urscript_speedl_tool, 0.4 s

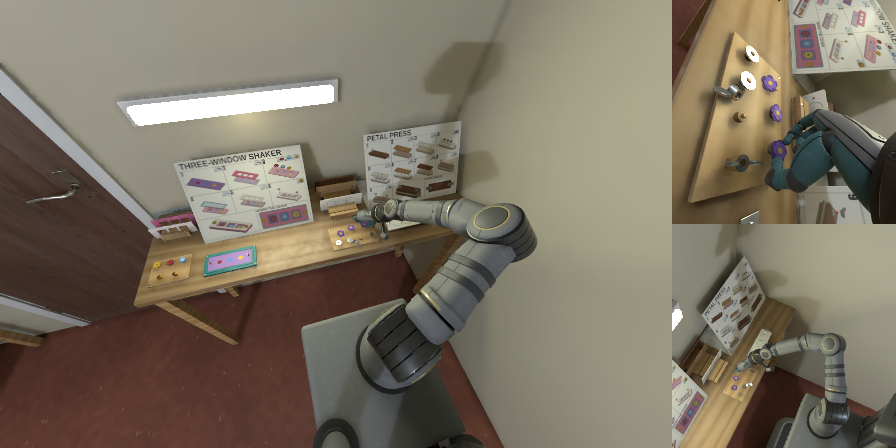R 112 703 550, 12 95 28, -91 -1 42, 12, tips 14 21 91, 14 56 92, 5 37 58. Base. Camera 1543, 0 79 62, 100 0 0

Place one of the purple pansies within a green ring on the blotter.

speedl(in_tool([-0.045, -0.028, -0.075, 0.08, 0.04, 0.19]), a=5)
rq_move(224)
set_thumb([0.000, 0.000, 0.000])
set_index([0.000, 0.000, 0.000])
set_middle([0.000, 0.000, 0.000])
set_base([0.000, 0.000, 0.000])
